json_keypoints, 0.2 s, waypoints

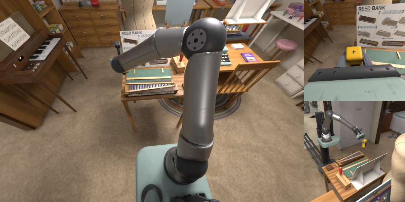R 635 281 1014, 86 14 -49, 16 -99 0, 42. Camera 4 143 1446, 57 -6 -82, -10 -100 0
{"arm": {"points": [532.4, 263.6, 1073.5, 630.4, 311.1, 1014.5, 640.5, 250.2, 1014.5]}}

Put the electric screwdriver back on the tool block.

{"arm": {"points": [540.8, 247.1, 1083.4, 640.3, 286.5, 1024.7, 647.7, 242.5, 1024.7]}}
